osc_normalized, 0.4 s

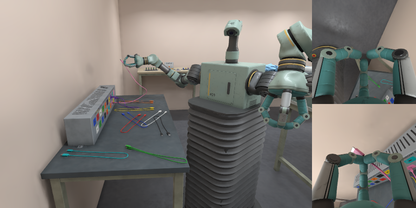R 255 -753 347, 93 -35 -6, -5 3 -100, 0, tips 0 -6 133, 8 2 131, -5 2 133. L 420 408 269, 36 13 -93, 87 32 38, 12, tips 0 14 132, 12 -7 132, -12 -7 133. Base. Camera 959 586 487, -57 -76 -30, -80 60 -2

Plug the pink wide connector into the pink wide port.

[-0.205, -0.264, -0.390, 0.165, 0.313, -0.155, 0.74, 0.000, 0.000, 0.000, 0.000, 0.000, 0.000, 0.000, 0.000, 0.000, 0.000, 0.000, 0.000, 0.000, 0.000, 0.000, 0.82, 0.000, 0.000, 0.000, 0.000, 0.000, 0.000, 0.000, 0.000, 0.000, 0.000, 0.000, 0.000]
